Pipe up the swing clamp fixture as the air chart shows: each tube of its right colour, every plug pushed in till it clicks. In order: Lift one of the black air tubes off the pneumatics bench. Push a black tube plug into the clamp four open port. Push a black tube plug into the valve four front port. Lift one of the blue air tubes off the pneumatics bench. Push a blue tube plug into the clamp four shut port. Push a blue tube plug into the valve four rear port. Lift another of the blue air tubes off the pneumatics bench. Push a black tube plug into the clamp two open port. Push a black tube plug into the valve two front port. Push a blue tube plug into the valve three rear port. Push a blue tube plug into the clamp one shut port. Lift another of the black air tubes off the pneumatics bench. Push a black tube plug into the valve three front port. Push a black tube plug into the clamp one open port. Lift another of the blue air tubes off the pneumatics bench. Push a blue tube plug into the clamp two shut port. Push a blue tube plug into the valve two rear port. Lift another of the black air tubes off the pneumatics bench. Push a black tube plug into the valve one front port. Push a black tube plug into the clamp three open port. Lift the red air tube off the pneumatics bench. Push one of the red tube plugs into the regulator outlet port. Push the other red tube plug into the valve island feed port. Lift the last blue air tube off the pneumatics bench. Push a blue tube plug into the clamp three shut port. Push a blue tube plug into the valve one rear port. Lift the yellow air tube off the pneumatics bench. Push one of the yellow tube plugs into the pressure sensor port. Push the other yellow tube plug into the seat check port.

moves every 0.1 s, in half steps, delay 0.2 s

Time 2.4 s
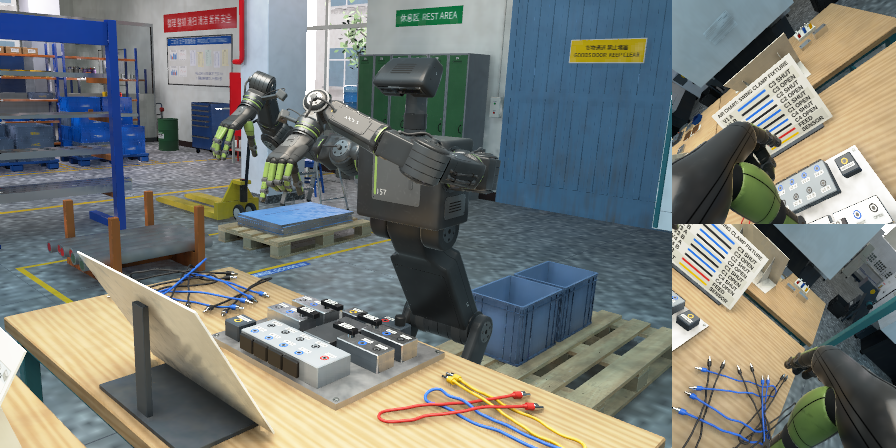C513 R431552687500600500434500425096t515488623i521606624m504606625r487607622l472604602e451546769 L471564601500600501565500576072t515512623i515395624m506455584r489460581l478460584e549541581

Lm500500495l501500495
Lm500500496r501500498l501500498
Lr501500498l501500498
Ri499500500m500495500r500499500 Lr500500498
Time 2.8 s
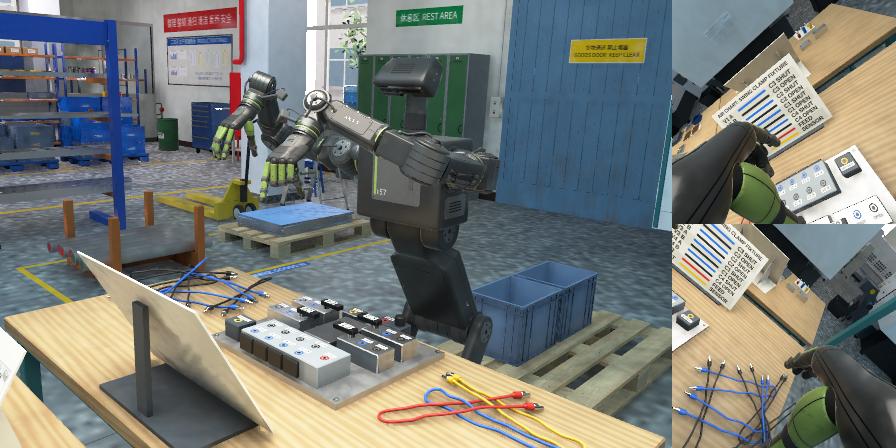C513 R431552687500600500434500425096t515488623i521606624m504606625r487607622l472604602e451546769 L471564601500600501565500576072t515512623i515395624m506456575r490461569l479462562e549541581

Ri497500500m500471496r500482501l500495503 Lr500500498
Ri495500500m501447477r501452490l503467506 Ll500499499
Rm502448460r502438461l507440489
Ri497500500m502470456r502458450l507444460 Lr500499499
Rr501484463l502472455
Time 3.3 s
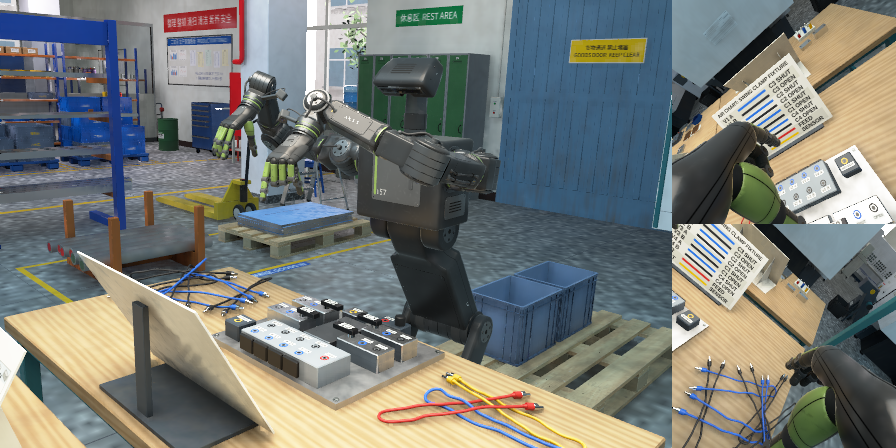C513 R431552687500600500434500425081t515488623i517605624m505562611r488569617l474581609e451546769 L471564601500600501565500576072t515512623i515395624m506456575r490461567l479461560e549541581

Rm500499489r501498482l501495473
Rm500500497
Rr500500495l501500498
Rr500500498l501500498
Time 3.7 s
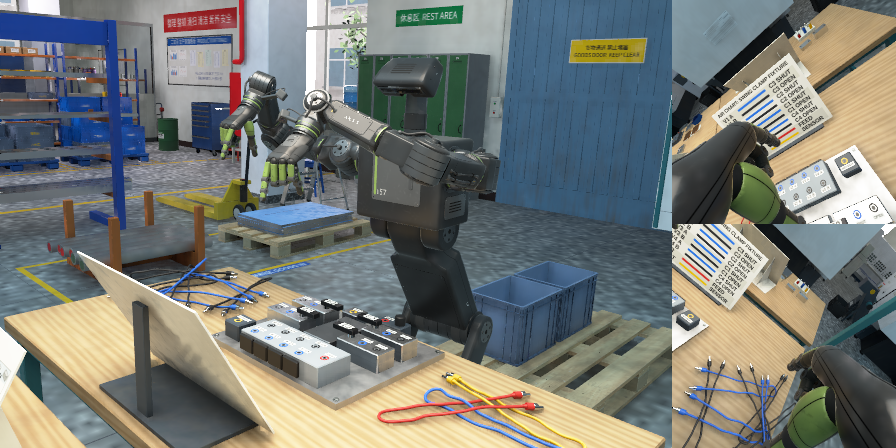C513 R431552687500600500434500425072t515488623i515605624m506544575r490540570l478538564e451546769 L471564601500600501565500576072t515512623i515395624m506456575r490460567l479461560e549541581

hold
Rr500500499l500500498
hold
hold
Rl500501499
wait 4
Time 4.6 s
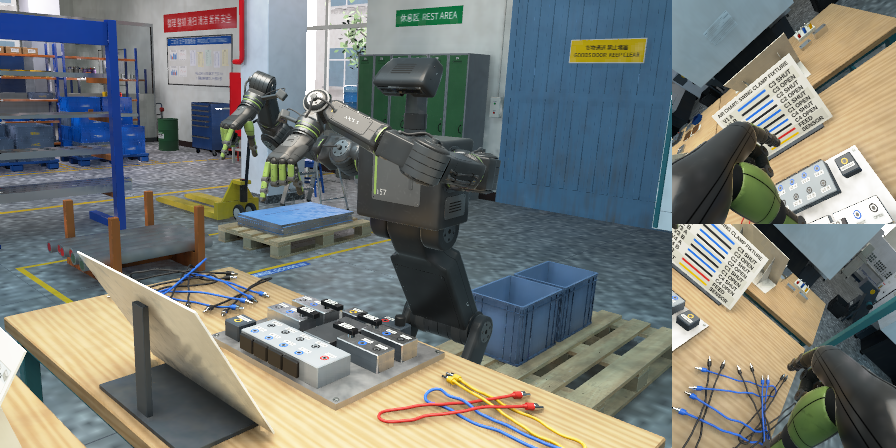C513 R431552687500600500434500425072t515488623i515605624m506544575r490540566l479539560e451546769 L471564601500600501565500576072t515512623i515395624m506456575r490460567l479461560e549541581

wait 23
R481512499500506500500t500511501i500485501 L528500487500504500500t500489502i500517502e527486485
R456528498500514500500t500512501i500484500 L553502473500506500500e558488467
R439540496500518500500t500513500i500486495 L573504462500508500500t500486501i500514501e574506458
R431548497501522503500t500509496i501486482 L583506457502512501500t500490500i500510500e583520457
R422552496501524503500t500511490i501489484 L589506453502512501500t500491499i500510499e592522461
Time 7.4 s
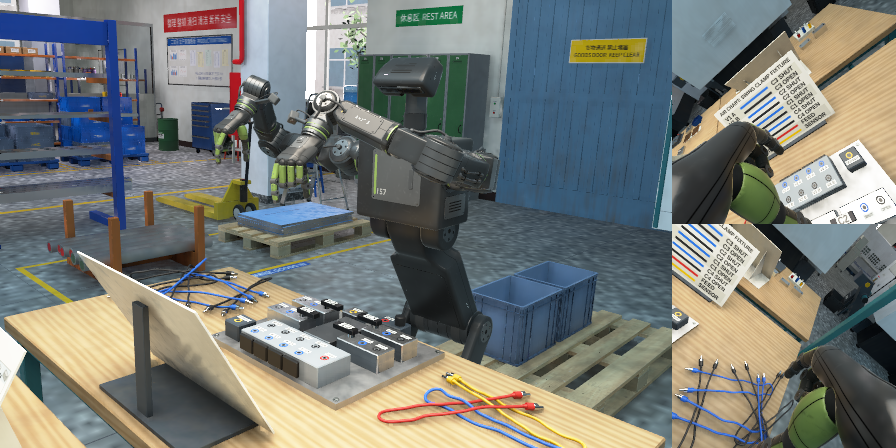C513 R422558687500600500428500431051t515500624i515588623m506544574r490540566l479539560e448554765 L480564596500600500568500573052t515500625i515411626m506456575r490460567l479461560e560540575

R422552497500524500500t501512484i501491490 L591506454500512500500t500491499i500510499
R426550502499524502500t501510486i501490498e494522489 L593506454500512500500t500490500i500512500
R434544500501520503500t501512492i501489500e488528480 L593506454501512498500t500489500i500511500
R445536498501514503500t501510497i501495500 L591508454501512498500t500490500i500504500
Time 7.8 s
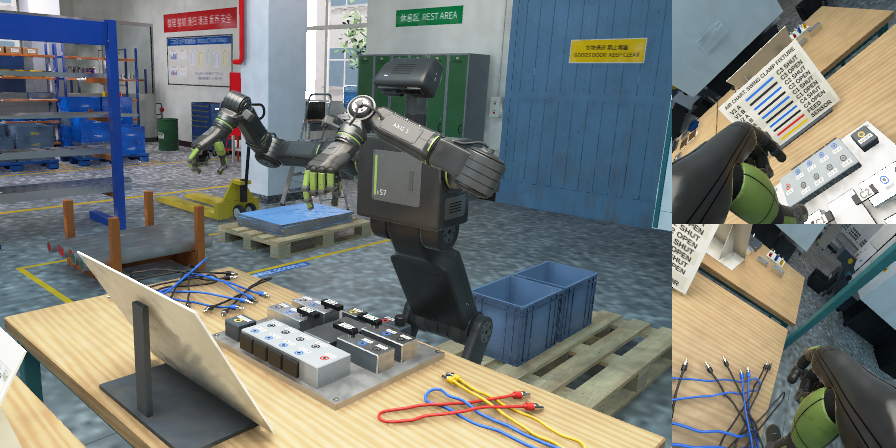C513 R405570687501600500417500445029t516515609i517573608m506544574r490540566l479539560e446561762 L499566585499600500575501566033t515488624i515424625m506456575r490460567l479461560e582546567

R456526498499510502500t500506500 L590506451500512500500t500490500i500504500
R477514500t500504498i501495497m500500498r500501499l500500499 L592508452500512500500t500498499i500505499r500500499
R496502500t500499500i500498500m500499500r500501500l501500500 L593508454500512500500t501485496i502520495m500500498r500500497l500500498
Rt501502500m500500501 L593506454500512500500t500496499i500504499m500500499r500500499l500500499
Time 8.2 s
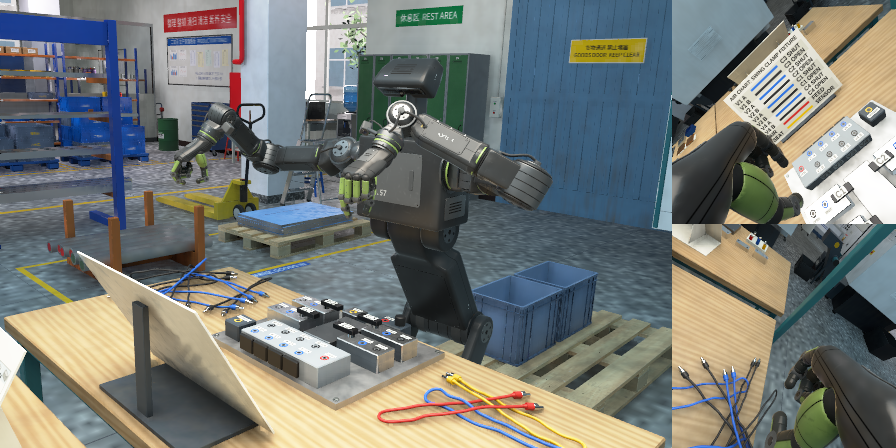C513 R395576686501600500413501451016t517525606i518567607m506544574r490540566l478539559e444565759 L518568575500600500581500559018t515477624i515432625m506457574r490460566l479461560e605551567

Rt500502500i500498500m500500501 L592506452500512500500t501482496i502513496m500500498r500500498l500500499
Rt501511496i502489495m500500498r500500498l500500498 L590508451500512500500t499504502i499490503m500500501r500500501l500500501
Rt500503499i500497499m500500499r500499500l499500500 L590508451500512500500
Rt500499501i499504502m500500501r500500501l500500501 L592506452500510500500
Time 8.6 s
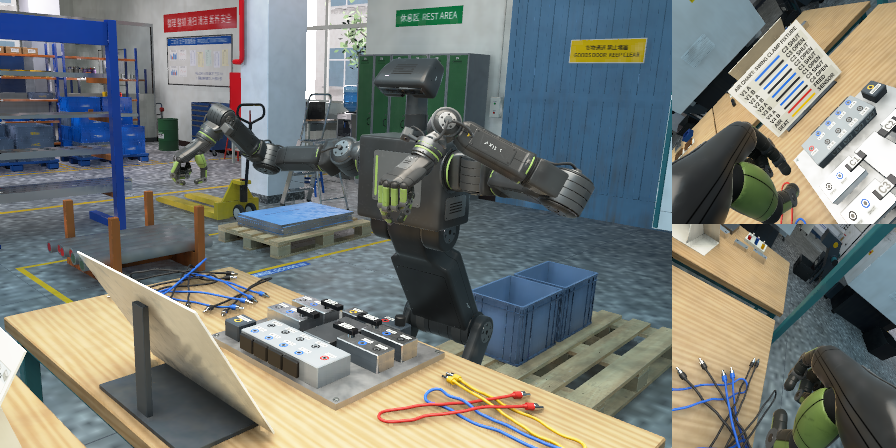C513 R395576686500600500413500451009t517529605i518561606m506543574r490541565l479539559e445565759 L538570564500600500586500551000t516465622i517443623m506457573r490460564l479461558e628555573

Rl500500501 L591506454500510500500
Rm500500501 L583506457500510500500
L573506462500510500500
L562504468498508499500
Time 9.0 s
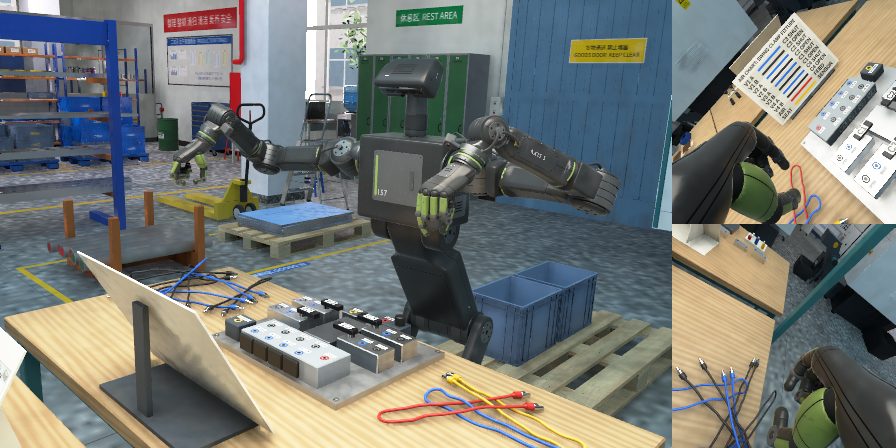C513 R395576686500600500413500451011t517528606i517565608m506543575r490540566l478539560e444565759 L556572554499600500590500544014t515474624i515433625m506456574r490460566l478461559e645555584

L548504476
L527502487
L510500497
hold
